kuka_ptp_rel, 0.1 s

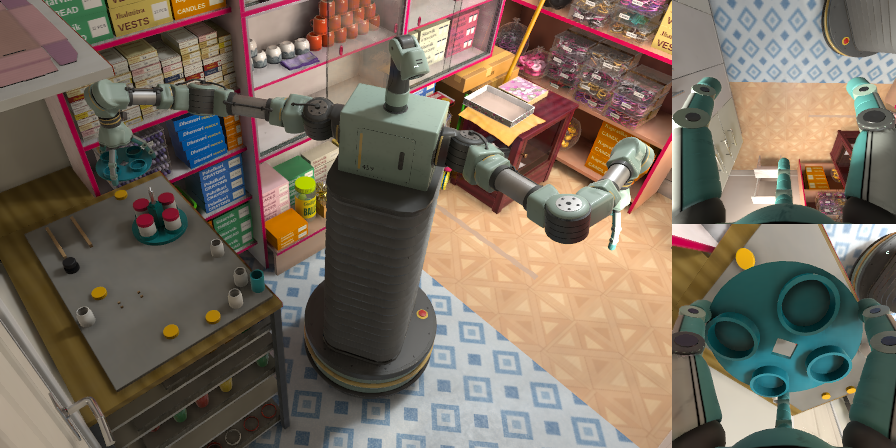R joints 71 88 -48 53 127 -138 -64, 279 -761 230, 0 0 -100, 19 98 0, 142, tips 0 -86 143, 76 43 142, -76 43 142. L joints 102 41 71 115 36 119 72, 49 610 242, 0 -1 -100, 0 -100 1, 142, tips 0 82 147, 71 -41 147, -71 -41 147. Torso joints 356. Base. Camera 1295 256 1270, -68 -22 -70, -33 94 3

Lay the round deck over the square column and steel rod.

R: PTP_REL {A1 0.11, A2 -0.27, A3 0.10, A4 -0.56, A5 -0.35, A6 0.00, A7 -0.37}
L: PTP_REL {A1 0.04, A2 -0.17, A3 -0.12, A4 0.23, A5 -0.07, A6 -0.03, A7 -0.07}
SET_base({forward -1.2, left 7.1, turn_left -0.28})
